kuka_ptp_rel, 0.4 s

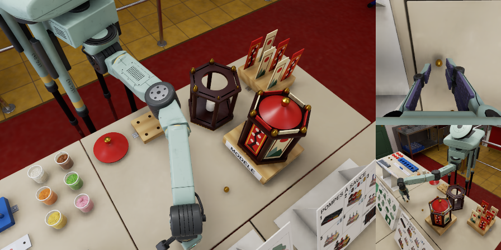R joints 5 100 99 42 77 91 62, 849 -303 53, 0 0 -100, -95 32 0, 34. Torso joints 611. Base. Camera 929 -416 902, -32 44 -84, 79 61 2

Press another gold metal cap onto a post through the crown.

PTP_REL {A1 -0.36, A2 -0.88, A3 0.31, A4 0.79, A5 0.35, A6 -1.01, A7 -0.35}
